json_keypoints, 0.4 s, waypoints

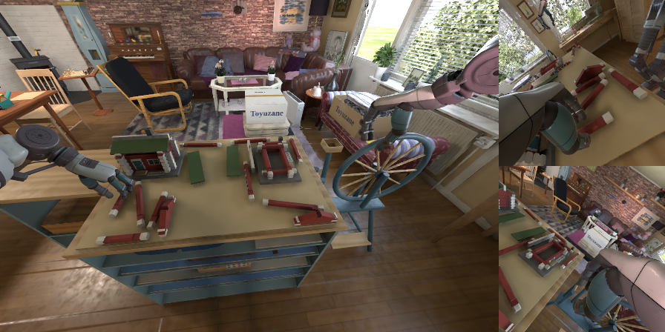R 599 -421 1133, 0 0 -100, 98 18 0, 30, tips 21 33 153, 29 83 154, 5 83 154. L 664 439 913, 1 0 -100, 0 100 0, 30, tips 21 -33 153, 30 -84 155, 5 -83 154. Base. Head -6 42. Camera 214 -9 1414, 74 -8 -67, -11 -99 0
{"right": {"points": [599.9, -420.8, 1253.1, 574.7, -425.2, 1133.2, 624.2, -416.4, 1133.1], "thumb": [21.2, 32.6, 153.0], "index": [29.4, 83.1, 154.2], "middle": [5.3, 83.3, 154.4]}, "left": {"points": [663.4, 439.7, 1032.8, 664.0, 464.5, 912.7, 664.0, 414.1, 912.9], "thumb": [21.2, -32.7, 153.0], "index": [29.9, -83.7, 154.9], "middle": [5.5, -83.4, 154.2]}, "base": [0.0, 0.0, 0.000], "head": [-0.106, 0.735]}

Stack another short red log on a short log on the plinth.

{"right": {"thumb": [21.3, 32.0, 153.0], "index": [29.4, 82.5, 154.6], "middle": [5.3, 83.1, 154.3]}, "left": {"points": [664.5, 439.0, 1011.0, 664.3, 464.9, 891.1, 664.3, 414.3, 890.8], "thumb": [21.3, -32.3, 153.0], "index": [29.9, -83.9, 154.9]}, "base": [0.0, 0.1, 0.000]}
